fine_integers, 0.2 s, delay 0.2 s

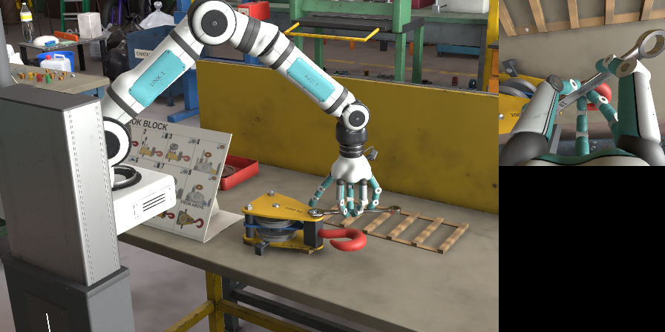R 489 -397 112, 1 1 -100, -86 -51 -1, 18, tips 0 -17 146, 49 -20 147, 9 13 146, -10 14 147, -97 -32 142. Base. Camera -907 -1144 833, 74 57 -35, 59 -80 -4
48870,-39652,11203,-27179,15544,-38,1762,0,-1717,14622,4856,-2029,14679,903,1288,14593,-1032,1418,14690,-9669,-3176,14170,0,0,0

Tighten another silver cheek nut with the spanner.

48132,-40116,11212,-26618,16588,17,252,0,-69,13648,4578,-595,14599,785,378,14167,-1163,344,14289,-9681,-3171,14162,-3,4,0
